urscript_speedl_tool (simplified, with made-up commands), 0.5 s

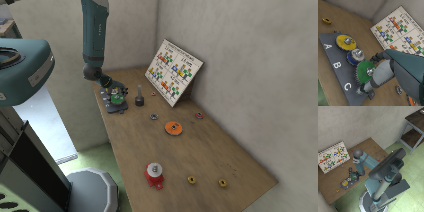R -196 517 673, 0 100 0, 62 0 78, 91, tips 15 -6 125, 24 100 125, 7 100 126. Base. Camera 571, 5 64 77, 100 -8 0

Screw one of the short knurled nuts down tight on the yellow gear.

speedl(in_tool([0.060, 0.020, -0.059, 0.00, 0.00, -0.15]), a=5)
rq_move(12)
set_thumb([0.000, 0.000, 0.000])
set_index([0.000, 0.000, 0.000])
set_middle([0.000, 0.000, 0.000])
set_base([0.000, 0.000, 0.000])
